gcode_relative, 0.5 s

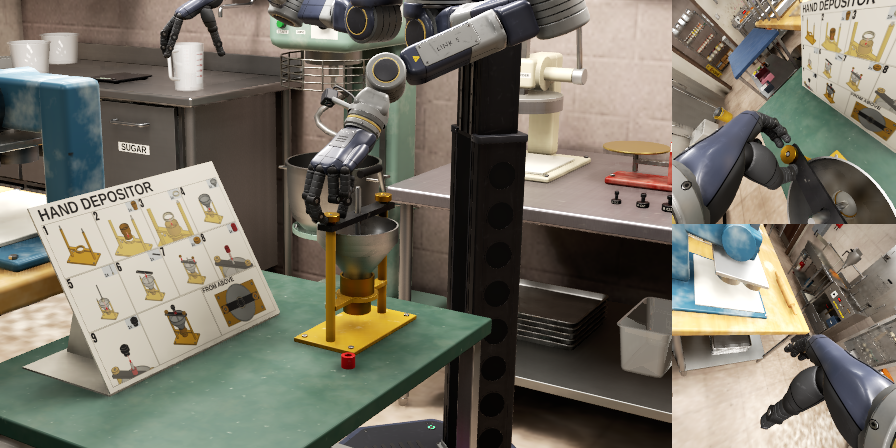R 483 -238 1197, 0 0 -100, 100 0 0, 96, tips 15 -12 123, 21 106 124, 4 106 125, -13 107 122, -28 104 102. L 363 497 1008, 0 0 -100, -85 -53 0, 34, tips 15 -22 124, 24 -71 125, 7 -71 126, -10 -41 65, -21 -39 58. Base. Camera 764 2041 1419, -25 -93 -26, -97 26 0

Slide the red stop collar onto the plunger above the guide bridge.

T1 G91 G1 X-0.1 Y0.3 Z0.1
T2 G91 G1 X0.1 Y-1.1 Z10.1 A-0.1 B0.1 C3.1 S36.6
T2 M100 (thumb) 0.2 1.1 0.0
T2 M100 (index) 0.0 -0.9 0.0
T2 M100 (middle) 0.0 -2.1 0.0
T2 M100 (little) 0.9 0.3 1.1
